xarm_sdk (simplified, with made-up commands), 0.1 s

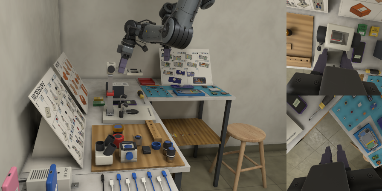R 300 -300 264, 0 0 -100, 0 -100 0, 17. L 440 54 246, 23 12 -97, 45 -89 0, 36. Base. Camera -65 1187 515, 30 -90 -31, -94 -33 5
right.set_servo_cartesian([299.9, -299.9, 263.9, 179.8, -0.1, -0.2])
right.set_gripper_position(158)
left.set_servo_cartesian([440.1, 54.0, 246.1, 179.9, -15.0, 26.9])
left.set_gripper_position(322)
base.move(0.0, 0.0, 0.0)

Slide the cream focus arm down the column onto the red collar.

right.set_servo_cartesian([299.9, -300.0, 263.9, 179.8, -0.1, -0.2])
left.set_servo_cartesian([442.6, 55.3, 239.1, 179.9, -15.0, 26.4])
left.set_gripper_position(0)
base.move(0.1, -0.1, 0.0)
